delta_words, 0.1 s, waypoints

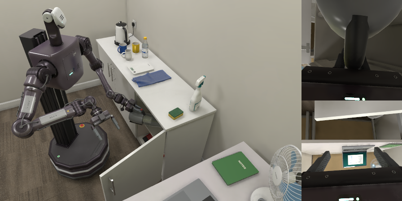R -213 926 819, 56 58 -60, 73 0 68, 110. L -56 1216 1327, 89 37 -27, 30 0 96, 25. Camera 1802, 2 64 77, 100 -2 0

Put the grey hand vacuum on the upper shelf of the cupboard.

R right 0 tipleft 1 L right 54 down 14 away 16 tipnear 1 ccw 8 tipright 3 close 24
